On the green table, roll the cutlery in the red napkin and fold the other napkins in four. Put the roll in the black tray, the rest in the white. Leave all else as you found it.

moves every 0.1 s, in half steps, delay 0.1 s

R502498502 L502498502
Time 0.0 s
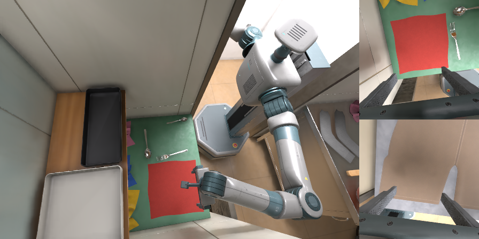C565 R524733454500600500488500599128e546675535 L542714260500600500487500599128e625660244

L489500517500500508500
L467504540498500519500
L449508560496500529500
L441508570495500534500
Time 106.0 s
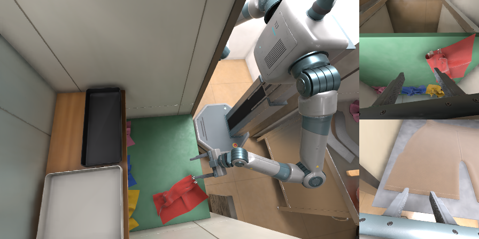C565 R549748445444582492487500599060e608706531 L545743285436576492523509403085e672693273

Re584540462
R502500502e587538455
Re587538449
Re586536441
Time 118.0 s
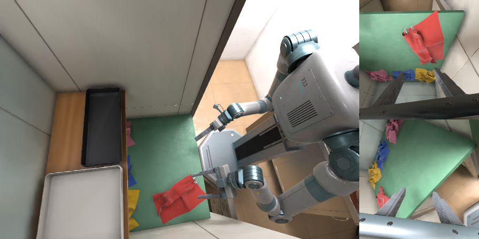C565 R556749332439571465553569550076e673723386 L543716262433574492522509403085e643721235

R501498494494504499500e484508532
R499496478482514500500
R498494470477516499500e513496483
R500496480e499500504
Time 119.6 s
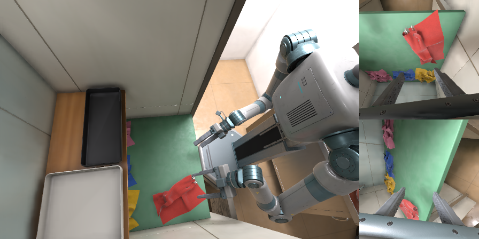C565 R554747319431560459562578510082e671724391 L543716262434574492522509403085e643721235

R504492460466520495500e526490466
R501492467471518496500e511494483
R502496481481512498500e494502509
R501498494e478508531
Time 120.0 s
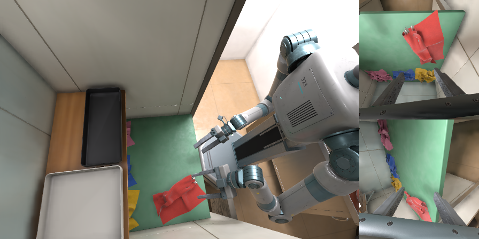C565 R555746312428553456564576488084e675723386 L543716262433574492522509403085e643721235

R502498498494502499500e474510534
R501494487485508499503e497502505
R503494477477512497500e516494480
R504494479481510498500e511496485
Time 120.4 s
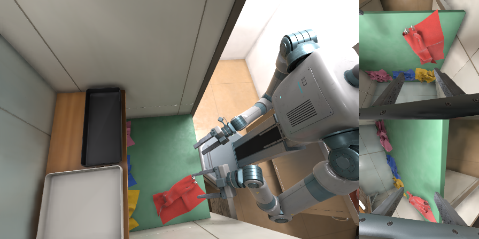C565 R555746310426551455563575480087e672724390 L543716262434574492522509403085e643721235

Re490504512
R502498500496502501500e476510530
R502496491487506499500e492504512
R504494479477512497500e518492478
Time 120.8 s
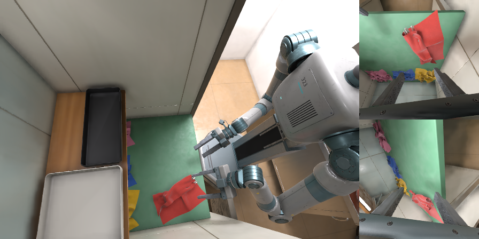C565 R555745308425548455563573472087e672724390 L543716262433574492522509403085e643721235

R506494478477512497500e526488466
hold
hold
hold
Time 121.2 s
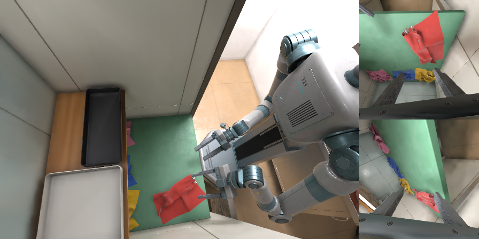C565 R555745305423544454562568461087e675723387 L543716262433574492522509403085e643721235

hold
hold
hold
R504498499
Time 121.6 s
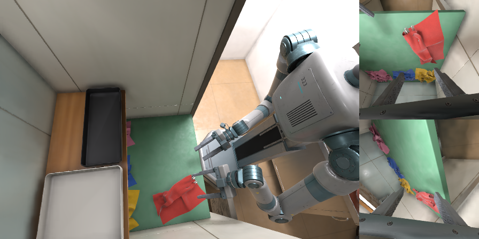C565 R555745305423544454562568461087e675723387 L543716262433574492522509403085e643721235

R504498499
hold
hold
hold
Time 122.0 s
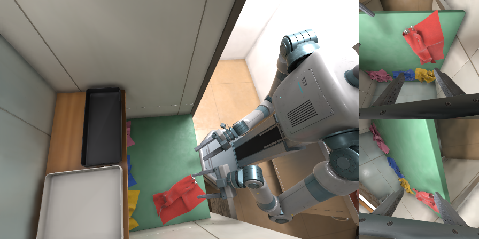C565 R555745305423544454562568461087e675723387 L543716262433574492522509403085e643721235

Re487506515
Re472512532
Re457516546
Re450516552
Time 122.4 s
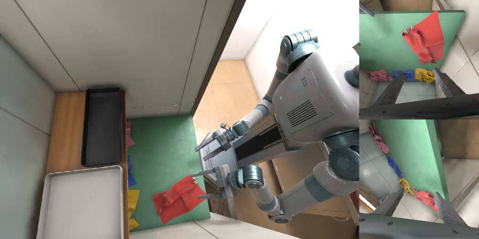C565 R556745304423544454562568461087e673723389 L543716262433574492522509403085e643721235

R500498500505498503500e459512537
R501500494517494511500
R501502485528492519500
R500502482533490522500
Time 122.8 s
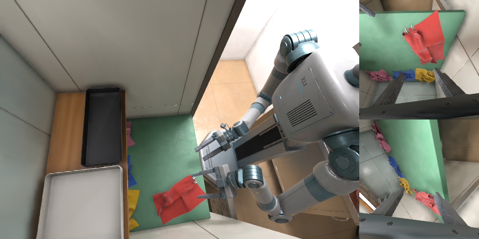C565 R555745304422544455560572466087e666726395 L543716262433574492522509403085e643721235

R500502482536490523500
R501504484536488523500e485504489
R500504482538488523500e483504489
R500504482538488523500e481504490
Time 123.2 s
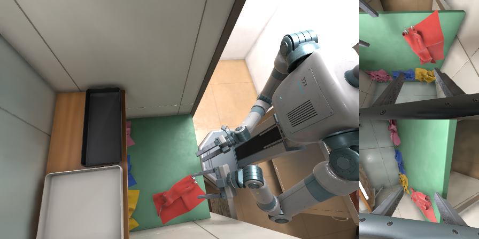C565 R555746300419542460550586488087e665726392 L543716262433574492522509403085e643721235

R500502482536488523500e485504487
R500504482536490523500e485504489
R500502482536490523500
R500502482538490523500
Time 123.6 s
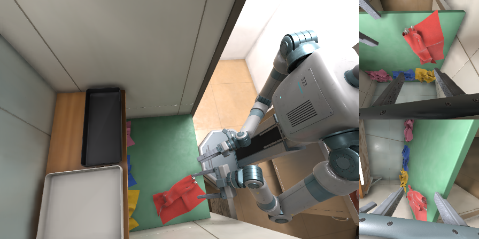C565 R555747296415539464537592512087e662727390 L543716262433574492522509403085e643721235

R500502482536488523500
R501502484536488523500
R500502482536488523500
R500502482538490523500e476504493
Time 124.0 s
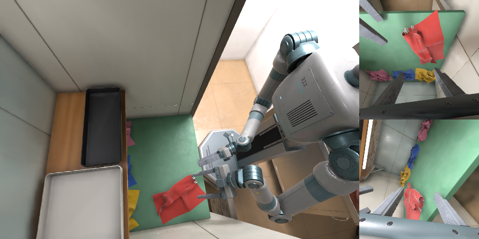C565 R555747293413534466522591536087e660727388 L543716262433574492522509403085e643721235

R500502482538490523500
R500502482535488521500
R502502479535488521500
R500502480536488523500
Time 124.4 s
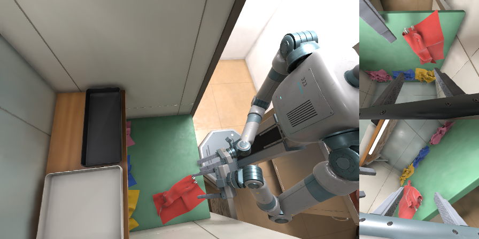C565 R554748289410530467506582557087e655728386 L543716262433574492522509403085e643721235

R502502479536488523500
R502502481536488523500
R500500482536490523500
R502502479538490523500
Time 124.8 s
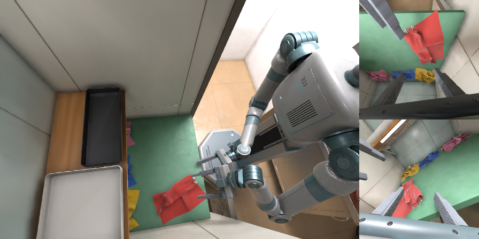C565 R554749285409524467491566574087e652728385 L543716262433574492522509403085e643721235

R502502479538490523500e472502492
R502502479538488523500
R500502480536488523500
R502502479536488523500
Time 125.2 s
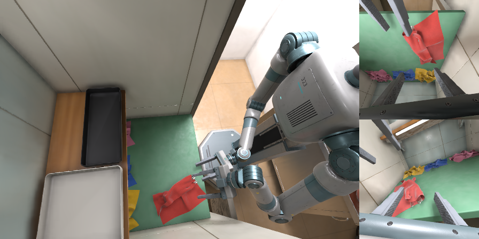C565 R554749281408519466477545586087e647728383 L543716262433574492522509403085e643721235

R502502479536488523500
R502502479538488523500
R500502480536490523500
R495504478535490521500
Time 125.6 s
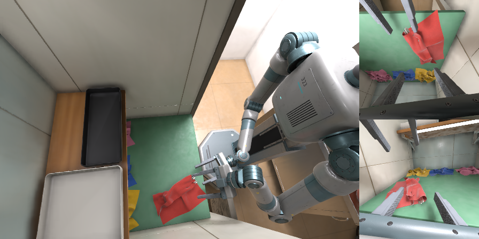C565 R554750277408513463466520592087e643729382 L543716262433574492522509403085e643721235

R490506480531490520500
R479508478517494515500
R469512478506496511500
R459514478499500506500
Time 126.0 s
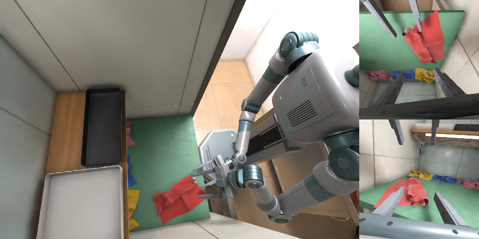C565 R551752273409509460460500592087e638728380 L543716262433574492522509403085e643721235

R453516481497500507500
R451516482497500505500
R458514484497500505500e441490474
R475508489
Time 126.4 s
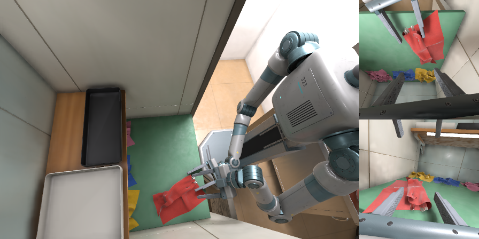C565 R543755269408505460460500592087e630727374 L543716262433574492522509403085e643721235

hold
hold
hold
R496504501500496500500
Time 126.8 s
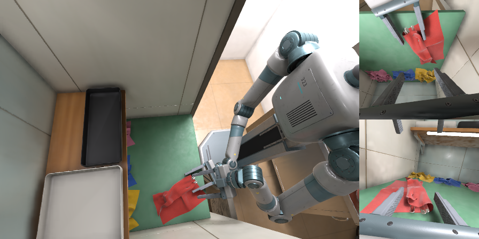C565 R540756267408504460460500592087e625726372 L543716262433574492522509403085e643721235

R492510500500494500500
hold
R498504500
hold
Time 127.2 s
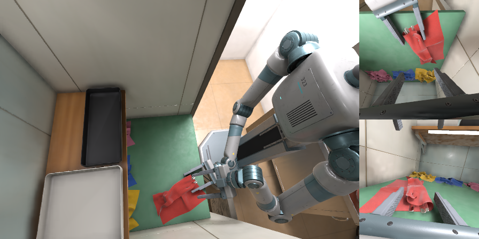C565 R539757267409504458458500591087e623726373 L543716262434574492522509403085e643721235

hold
hold
R500498502
R500500502
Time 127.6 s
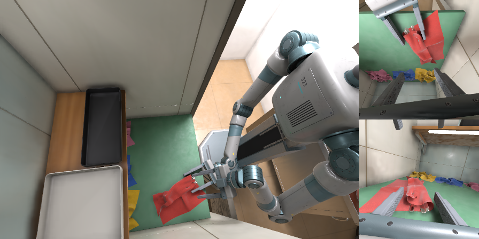C565 R539757267409504458458500591087e623726373 L543716262433574492522509403085e643721235

R500504502
R502506502
R502506502
R502506502
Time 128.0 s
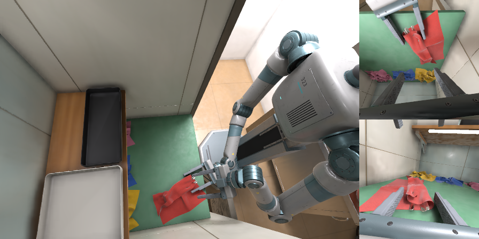C565 R539758267409504458458500591087e622726372 L543716262433574492522509403085e643721235

R500506502
R500506502
R500504502
R500498502
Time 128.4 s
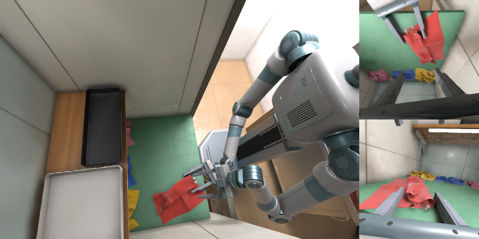C565 R539759267409503458458500591087e622726372 L543716262433574492522509403085e643721235

hold
hold
R502498502
hold
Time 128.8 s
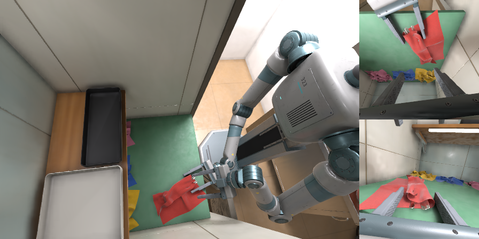C565 R539759267409504458458500591087e622726372 L543716262433574492522509403085e643721235

hold
R502498502500500500493
hold
R500498502500500500492
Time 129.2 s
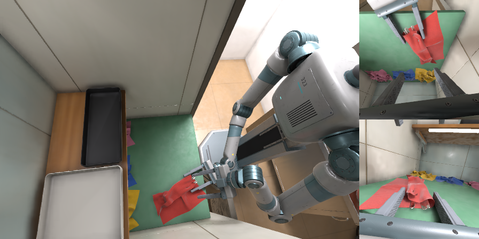C565 R539759267409504458458500591080e622726372 L543716262433574492522509403085e643721235

hold
R501498504500500500492
hold
hold
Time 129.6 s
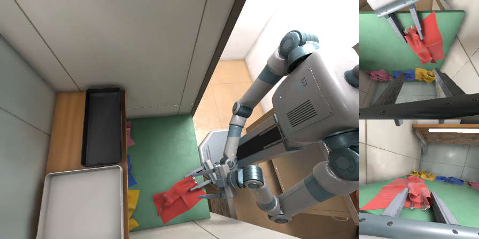C565 R539759267409504458458500591064e622726372 L543716262433574492522509403085e643721235

R502498502500500502492
hold
hold
hold
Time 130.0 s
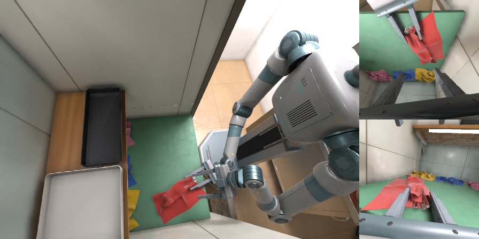C565 R539759267409503458458500591056e622726372 L543716262433574492522509403085e643721235

R500498502500500500492
hold
hold
hold
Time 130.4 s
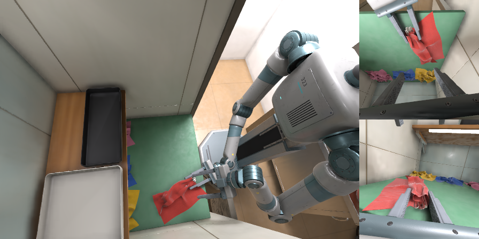C565 R539759267409503458458500591048e622726372 L543716262433574492522509403085e643721235

R502498502500500500492
hold
hold
hold
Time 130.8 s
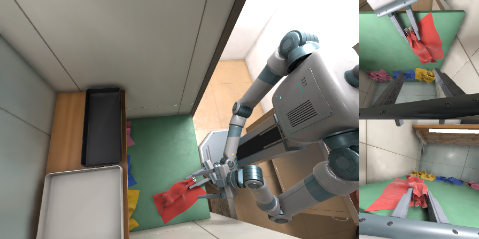C565 R539759267409503458458500591040e622726372 L543716262433574492522509403085e643721235

hold
hold
hold
hold
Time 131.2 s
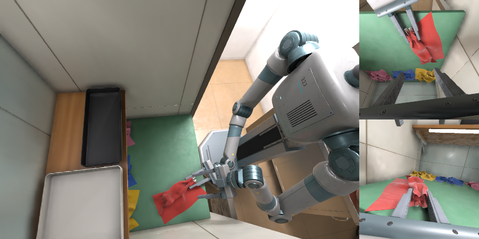C565 R539759267409503458458500591040e622726372 L543716262433574492522509403085e643721235

hold
hold
hold
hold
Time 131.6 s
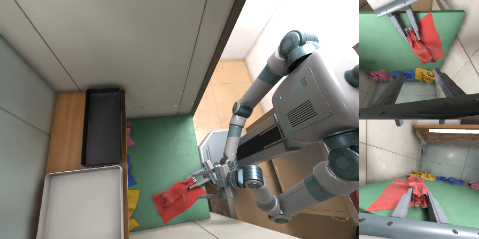C565 R539759267409503458458500591040e622726372 L543716262433574492522509403085e643721235

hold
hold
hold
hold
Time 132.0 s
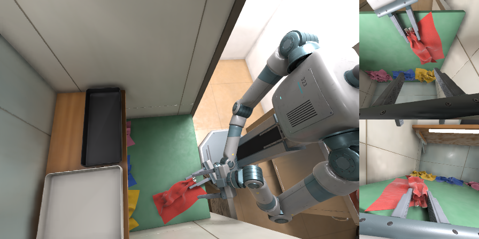C565 R539759267409503458458500591040e622726372 L543716262433574492522509403085e643721235

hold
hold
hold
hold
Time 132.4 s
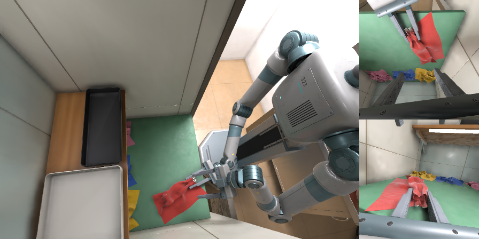C565 R539759267409503458458500591040e622726372 L543716262433574492522509403085e643721235

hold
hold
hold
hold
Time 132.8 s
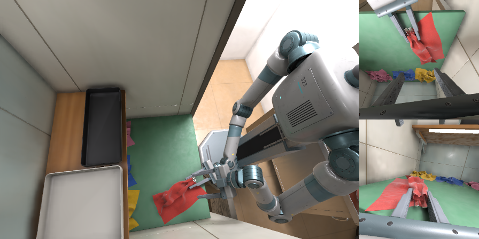C565 R539759267409503458458500591040e622726372 L543716262433574492522509403085e643721235

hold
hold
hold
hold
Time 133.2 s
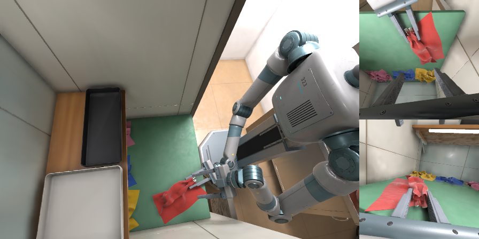C565 R539759267409503458458500591040e622726372 L543716262433574492522509403085e643721235

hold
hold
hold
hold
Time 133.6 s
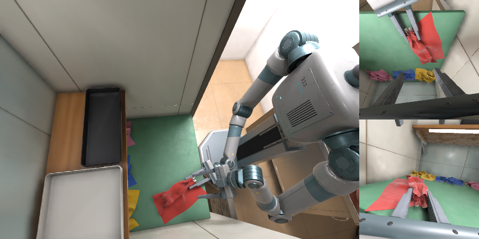C565 R539759267409503458458500591040e622726372 L543716262433574492522509403085e643721235

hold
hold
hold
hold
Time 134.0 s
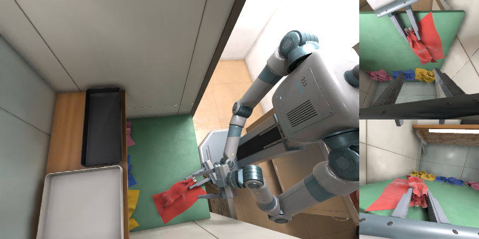C565 R539759267409503458458500591040e622726372 L543716262433574492522509403085e643721235

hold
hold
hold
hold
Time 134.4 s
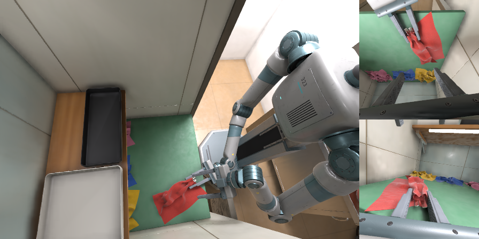C565 R539759267409503458458500591040e622726372 L543716262433574492522509403085e643721235

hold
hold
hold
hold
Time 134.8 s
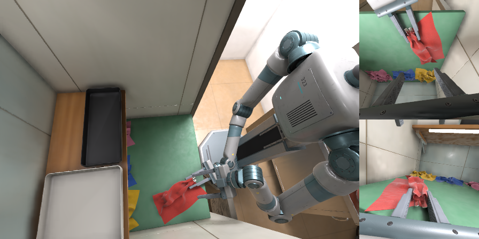C565 R539759267409503458458500591040e622726372 L543716262433574492522509403085e643721235

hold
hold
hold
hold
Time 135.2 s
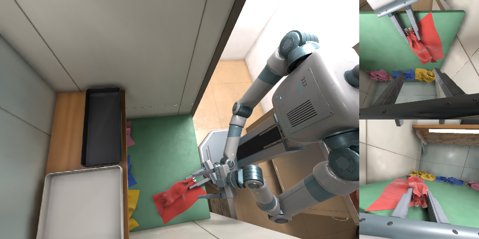C565 R539759267409503458458500591040e622726372 L543716262433574492522509403085e643721235

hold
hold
R500498502500500500492
hold
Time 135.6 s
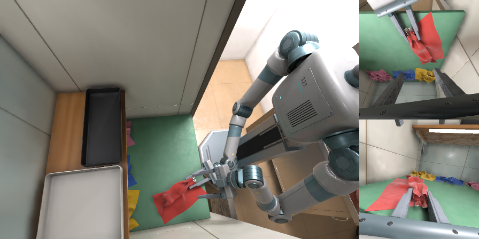C565 R539759267409503458458500591040e622726372 L543716262433574492522509403085e643721235

hold
hold
R500498502500500500494
hold
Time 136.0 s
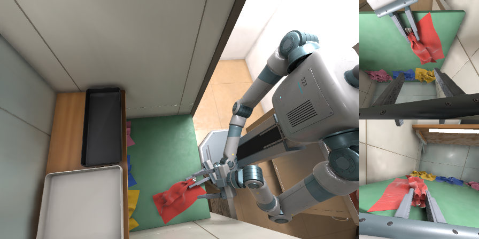C565 R539759267409503458458500591026e622726372 L543716262433574492522509403085e643721235

hold
hold
R502498502498500500493
hold
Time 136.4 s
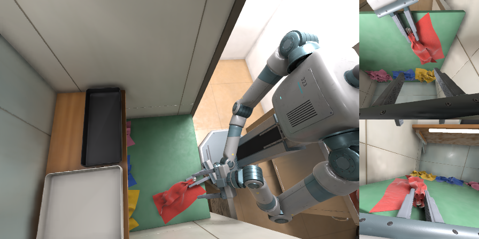C565 R539759267409504458458500591020e622726372 L543716262433574492522509403085e643721235

hold
hold
R502498502500500500493
hold
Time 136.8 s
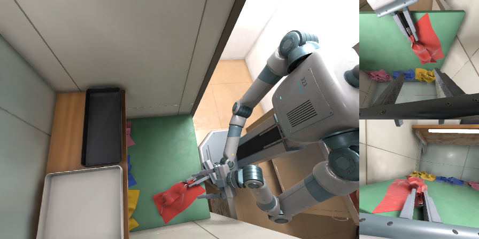C565 R539759267409503458458500591014e622726372 L543716262433574492522509403085e643721235

hold
R501498504500500500494
hold
hold
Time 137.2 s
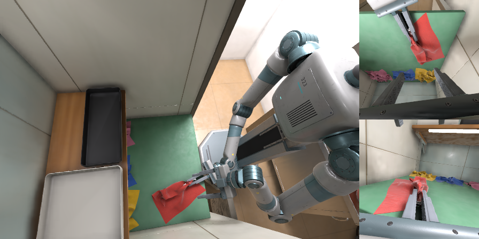C565 R539759267409503458458500591013e622726372 L543716262433574492522509403085e643721235

hold
hold
hold
hold
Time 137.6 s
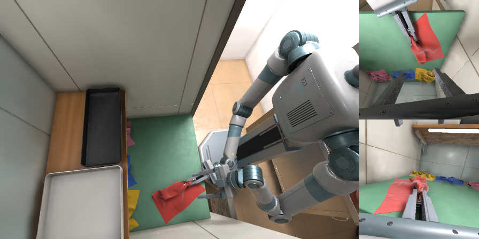C565 R539759267409503458458500591013e622726372 L543716262433574492522509403085e643721235

hold
hold
R502494508
R503492516502500500500
